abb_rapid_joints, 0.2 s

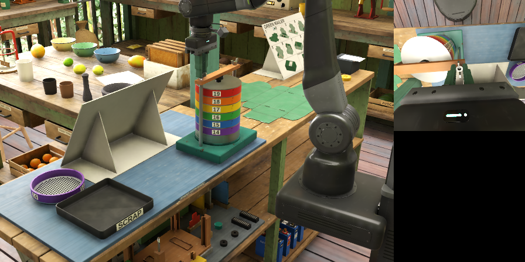R joints -4 22 81 0 78 8, 516 -33 317, -1 0 -100, 6 100 0, 16. Torso joints 528. Camera -261 1218 796, 49 -77 -42, -84 -54 0
MoveAbsJ [-4.0,21.6,80.8,0.0,78.0,7.7], vmax, fine, tool0;
g_MoveTo 15.8;
Set_torso [527.7];

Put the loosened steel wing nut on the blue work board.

MoveAbsJ [-4.0,21.0,79.3,0.1,80.0,7.6], vmax, fine, tool0;
g_MoveTo 0.0;
